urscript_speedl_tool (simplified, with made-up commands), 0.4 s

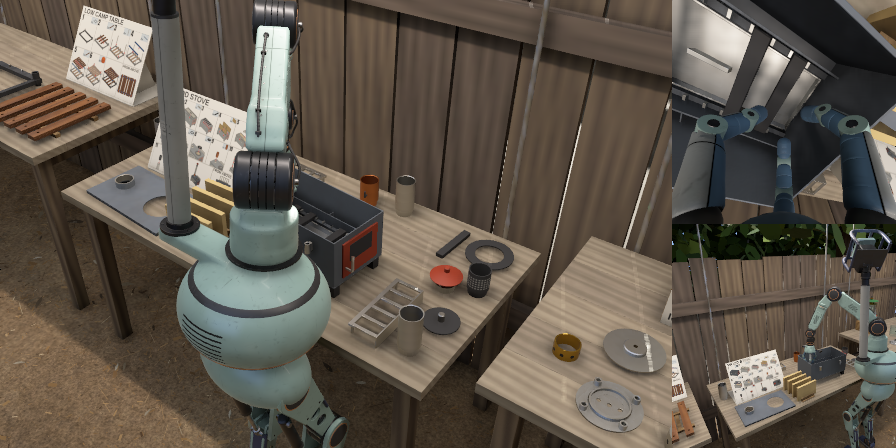R -166 1084 1666, -6 100 1, -74 -5 67, 44, tips 0 -30 147, 26 15 146, -26 15 147. Base. Camera 1902, 0 58 81, 100 0 0

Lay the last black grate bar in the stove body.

speedl(in_tool([-0.002, -0.004, -0.050, 0.00, 0.00, 0.00]), a=5)
rq_move(151)
set_thumb([0.000, -0.017, 0.000])
set_index([0.015, 0.006, 0.002])
set_middle([-0.015, 0.010, 0.000])
set_base([0.000, 0.000, 0.000])
